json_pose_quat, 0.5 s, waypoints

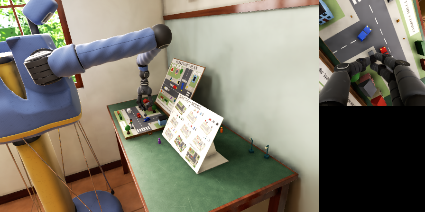R 621 89 94, -11 1 -99, -82 57 9, 1, tips 0 -13 177, 15 15 179, -15 6 176. Base. Camera 198 -1272 702, 34 85 -39, 91 -41 -10
{"arm": {"position": [0.621, 0.089, 0.094], "rotation": [0.045, 0.463, -0.885, -0.030], "gripper": 0.001, "thumb": [0.000, -0.013, 0.177], "index": [0.015, 0.015, 0.179], "middle": [-0.015, 0.006, 0.176]}, "base": [0.000, 0.000, 0.000]}

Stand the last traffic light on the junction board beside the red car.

{"arm": {"position": [0.621, 0.089, 0.090], "gripper": 0.000, "thumb": [0.000, -0.007, 0.174], "index": [0.015, 0.005, 0.175]}}
